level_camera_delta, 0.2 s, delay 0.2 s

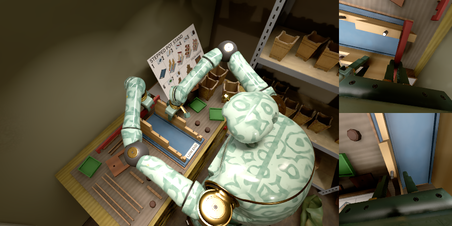R -7 829 562, -14 98 11, -62 0 -79, 41. L -141 764 567, 12 98 15, -79 0 62, 9. Base. Camera 1739, -2 82 57, 100 3 0

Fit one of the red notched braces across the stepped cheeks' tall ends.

R500500500 L501503501496500503491 B500500500
